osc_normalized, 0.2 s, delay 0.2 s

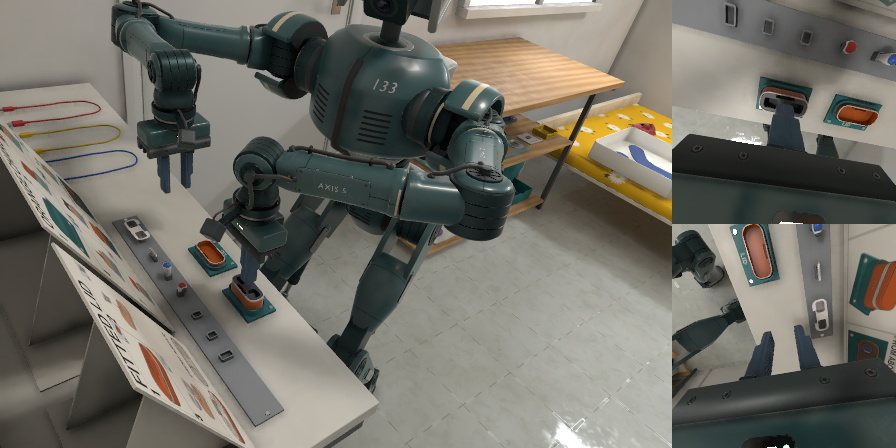R 425 -152 893, -1 1 -100, 97 -26 -1, 28. L 467 70 846, 0 0 -100, -26 -97 0, 0. Base. Camera 959 471 1429, -72 -38 -58, -57 80 17

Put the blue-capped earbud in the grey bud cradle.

[0.075, 0.068, -0.029, 0.000, 0.000, 0.000, 0.50, -0.014, 0.036, 0.039, 0.000, 0.000, 0.000, 0.27, 0.000, 0.000, 0.000]
